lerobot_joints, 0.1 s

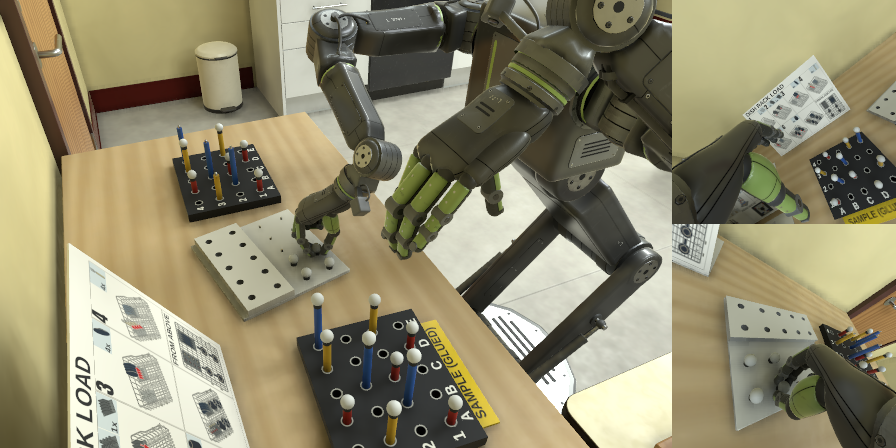R joints 93 7 -113 96 -121 87 -54, 480 -4 24, -1 0 -100, 87 -49 -1, 7, tips 15 36 124, 24 57 125, 6 60 125, -10 40 64, -21 39 58. L joints 104 67 -64 97 -98 96 -152, 477 370 359, 0 0 -100, -100 0 0, 96, tips 15 12 123, 21 -106 124, 4 -106 125, -13 -107 122, -28 -104 102. Torso joints 370. Base. Camera 736 717 678, -30 -73 -61, -93 38 0
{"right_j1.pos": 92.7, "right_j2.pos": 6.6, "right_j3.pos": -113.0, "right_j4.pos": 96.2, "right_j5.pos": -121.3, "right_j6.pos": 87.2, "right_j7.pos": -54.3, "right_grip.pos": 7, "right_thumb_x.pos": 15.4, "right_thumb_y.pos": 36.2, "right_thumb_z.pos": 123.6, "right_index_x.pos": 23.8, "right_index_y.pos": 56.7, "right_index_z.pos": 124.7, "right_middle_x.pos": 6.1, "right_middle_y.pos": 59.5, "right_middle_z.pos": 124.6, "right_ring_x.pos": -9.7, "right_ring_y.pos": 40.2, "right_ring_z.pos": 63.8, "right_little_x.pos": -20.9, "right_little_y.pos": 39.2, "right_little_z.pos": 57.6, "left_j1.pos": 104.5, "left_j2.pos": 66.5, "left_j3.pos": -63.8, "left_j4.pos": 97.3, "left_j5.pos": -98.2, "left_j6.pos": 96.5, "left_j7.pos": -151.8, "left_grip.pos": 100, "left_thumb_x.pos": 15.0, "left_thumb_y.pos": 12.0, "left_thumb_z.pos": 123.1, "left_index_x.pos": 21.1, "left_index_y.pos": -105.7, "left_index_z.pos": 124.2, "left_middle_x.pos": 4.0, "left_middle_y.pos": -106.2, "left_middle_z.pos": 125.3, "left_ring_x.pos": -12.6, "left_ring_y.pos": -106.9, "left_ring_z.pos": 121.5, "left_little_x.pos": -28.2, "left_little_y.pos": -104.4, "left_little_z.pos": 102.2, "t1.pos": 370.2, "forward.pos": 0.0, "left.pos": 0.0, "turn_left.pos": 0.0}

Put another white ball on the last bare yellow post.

{"right_j1.pos": 92.6, "right_j2.pos": 6.5, "right_j3.pos": -113.0, "right_j4.pos": 96.2, "right_j5.pos": -121.3, "right_j6.pos": 87.2, "right_j7.pos": -54.3, "right_grip.pos": 0, "right_thumb_x.pos": 16.3, "right_thumb_y.pos": 42.6, "right_thumb_z.pos": 121.8, "right_index_x.pos": 22.7, "right_index_y.pos": 53.3, "right_index_z.pos": 124.1, "right_middle_x.pos": 6.0, "right_middle_y.pos": 54.7, "right_middle_z.pos": 123.6, "right_ring_x.pos": -9.7, "right_ring_y.pos": 40.2, "right_ring_z.pos": 60.8, "right_little_x.pos": -20.3, "right_little_y.pos": 39.2, "right_little_z.pos": 55.9, "left_j1.pos": 104.5, "left_j2.pos": 66.5, "left_j3.pos": -63.8, "left_j4.pos": 97.3, "left_j5.pos": -98.2, "left_j6.pos": 96.5, "left_j7.pos": -151.8, "left_grip.pos": 100, "left_thumb_x.pos": 15.0, "left_thumb_y.pos": 11.9, "left_thumb_z.pos": 123.1, "left_index_x.pos": 21.1, "left_index_y.pos": -105.6, "left_index_z.pos": 124.2, "left_middle_x.pos": 3.9, "left_middle_y.pos": -106.2, "left_middle_z.pos": 125.3, "left_ring_x.pos": -12.6, "left_ring_y.pos": -106.9, "left_ring_z.pos": 121.5, "left_little_x.pos": -28.2, "left_little_y.pos": -104.4, "left_little_z.pos": 102.2, "t1.pos": 370.2, "forward.pos": -0.1, "left.pos": 0.0, "turn_left.pos": 0.0}
